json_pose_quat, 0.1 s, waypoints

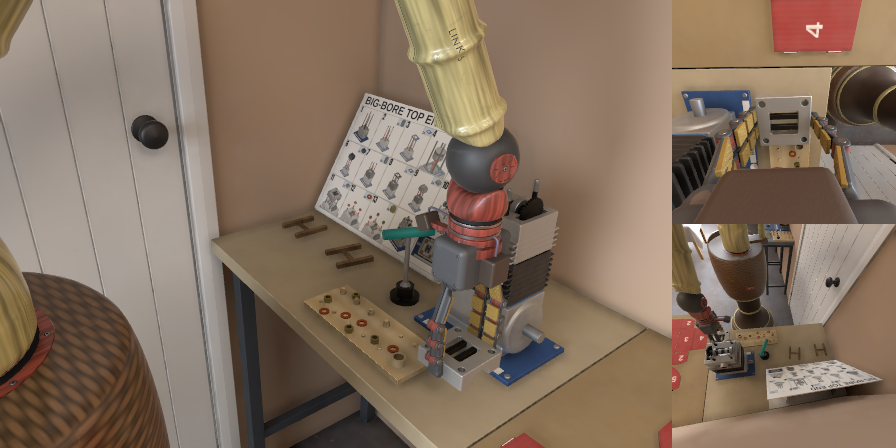R 527 -274 76, 1 0 -100, -96 27 -1, 79. Base. Camera -58 -507 562, 71 54 -44, 61 -79 0
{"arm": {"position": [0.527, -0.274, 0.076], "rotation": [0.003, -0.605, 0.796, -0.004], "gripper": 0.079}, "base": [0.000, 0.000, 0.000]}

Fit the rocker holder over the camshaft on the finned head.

{"arm": {"position": [0.527, -0.274, 0.141], "rotation": [-0.002, -0.606, 0.795, -0.005], "gripper": 0.070}}
